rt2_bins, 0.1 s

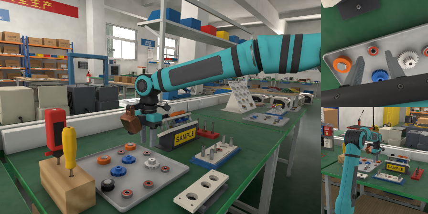R 802 -137 59, -1 0 -100, -91 40 1, 44. Camera 500 513 340, 36 -91 -19, -93 -37 4

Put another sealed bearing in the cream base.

0 128 128 128 128 128 128 154
